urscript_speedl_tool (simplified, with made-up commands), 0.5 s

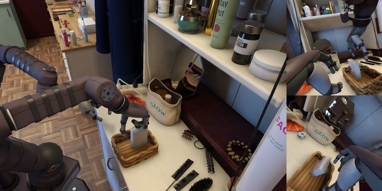R -23 586 526, 4 99 -9, 87 1 50, 46, tips 15 -1 140, 15 85 141, 7 35 79, -9 32 70, -22 32 62. L -158 601 622, 62 74 -24, -77 51 -39, 32, tips 15 -18 140, 24 -66 140, 6 -66 141, -9 -33 70, -22 -32 63. Camera 724, 1 62 78, 100 -1 0

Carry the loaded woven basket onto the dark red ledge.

right: speedl(in_tool([-0.022, -0.109, 0.051, -0.01, 0.62, -0.10]), a=5)
right: rq_move(205)
right: set_thumb([0.000, 0.018, 0.000])
right: set_index([0.000, -0.022, 0.000])
right: set_middle([0.000, 0.000, 0.000])
right: set_ring([0.000, 0.000, 0.000])
right: set_little([0.000, 0.000, 0.000])
left: speedl(in_tool([0.106, 0.023, 0.089, 0.02, 0.00, -0.01]), a=5)
left: rq_move(183)
left: set_thumb([0.000, 0.000, 0.000])
left: set_index([0.000, 0.000, 0.000])
left: set_middle([0.000, 0.000, 0.000])
left: set_ring([0.000, 0.000, 0.000])
left: set_little([0.000, 0.000, 0.000])
